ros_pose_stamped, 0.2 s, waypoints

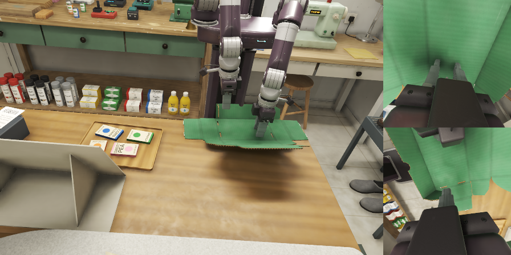R 503 -97 922, 1 9 -100, 100 0 1, 0. L 528 43 835, 1 0 -100, -100 -1 -1, 36. Base. Camera 1343 -243 1473, -78 2 -62, -3 100 7
right_pose: {position: {x: 0.5032, y: -0.0967, z: 0.9223}, orientation: {x: -0.707, y: -0.706, z: -0.035, w: 0.026}}
right_gripper: {position: 0.0000}
left_pose: {position: {x: 0.5280, y: 0.0428, z: 0.8348}, orientation: {x: -0.710, y: 0.705, z: -0.003, w: 0.001}}
left_gripper: {position: 0.0360}
base: {forward: 0.0000, left: 0.0000, turn_left: 0.000}

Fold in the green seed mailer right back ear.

right_pose: {position: {x: 0.5483, y: -0.1288, z: 0.9219}, orientation: {x: -0.746, y: -0.658, z: -0.077, w: 0.065}}
left_pose: {position: {x: 0.5258, y: 0.0441, z: 0.8240}, orientation: {x: -0.709, y: 0.705, z: -0.002, w: 0.002}}
left_gripper: {position: 0.0361}
base: {forward: -0.0001, left: 0.0000, turn_left: 0.000}
